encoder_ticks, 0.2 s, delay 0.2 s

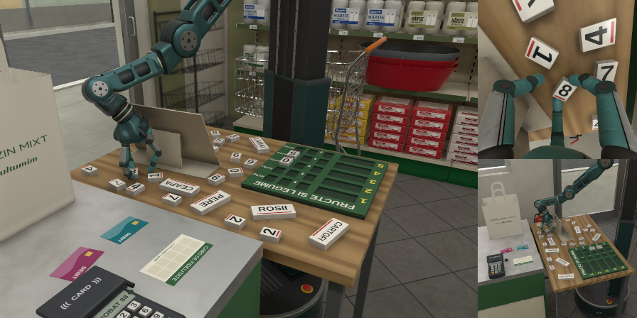R joints -5 39 36 17 -112 28, 492 66 20, -2 -2 -100, 93 -36 -2, 46, tips 0 -33 152, 26 15 153, -26 15 153. Torso joints 811. Base. Camera 777 1031 500, -49 -76 -42, -84 54 0
1988,2492,2453,2242,775,2363,46,0,-33,152,26,15,153,-26,15,153,811,0,0,2048

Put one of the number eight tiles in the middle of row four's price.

1910,2560,2379,2231,741,2542,31,0,-33,153,20,11,151,-20,12,151,811,0,0,2048
